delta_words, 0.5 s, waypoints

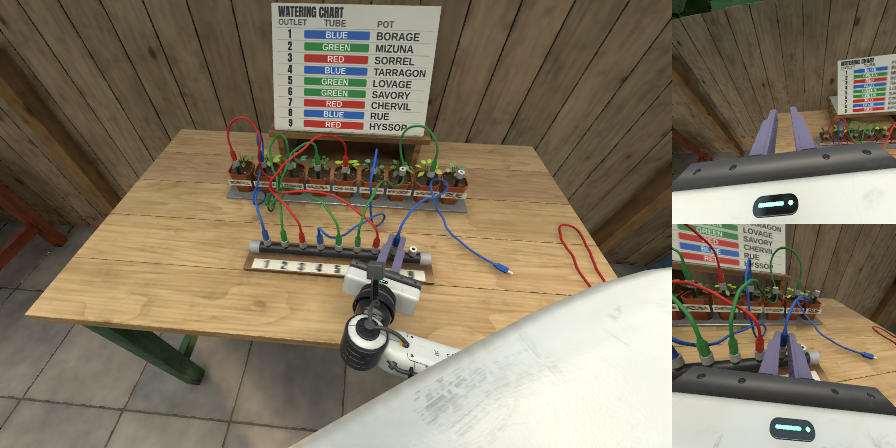R 131 487 370, 36 26 90, 93 0 -37, 13. L -465 65 400, -1 36 93, 100 0 1, 24. Base. Head -25 49. Camera 571, 0 75 66, 100 0 0

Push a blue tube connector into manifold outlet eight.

R right 3 down 3 away 1 tipaway 0 close 13 L down 1 away 1 tipaway 0 B500500500
